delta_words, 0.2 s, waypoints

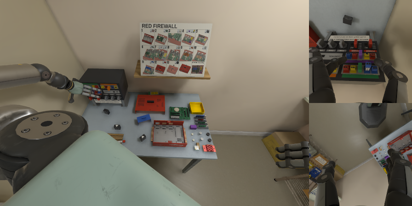R 411 327 46, 0 100 0, -83 0 56, 126, tips 0 -75 145, 23 74 147, 0 74 147, -23 74 147. L -473 553 561, 6 87 49, -99 -1 13, 65, tips 0 43 140, 23 -99 132, 0 -41 142, -23 -100 131. Base. Camera 1656, 0 76 64, 100 0 0

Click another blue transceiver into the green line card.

R right 0 L right 17 up 3 near 4 tipaway 3 cw 2 tipright 1 open 9t500504504i500497498m500496505r500497497 B500500500
